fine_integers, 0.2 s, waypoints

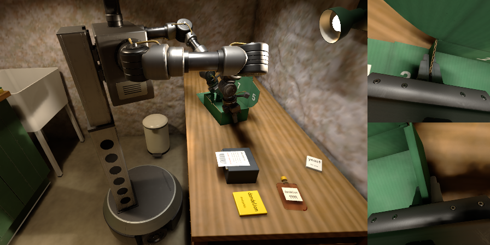R 542 -218 20, 31 -4 -95, -13 -99 0, 10. L 616 14 34, 55 -7 -83, -12 -99 0, 2. Base. Camera -48 -907 598, 32 76 -56, 91 -40 -2
54181,-21810,1981,30743,-1958,4962,964,61599,1438,3377,29692,-1848,8931,224,0,0,0

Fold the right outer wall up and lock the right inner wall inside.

54435,-22089,1924,30622,-1911,5364,442,61681,1327,2718,29536,-1837,9353,5,1,0,6
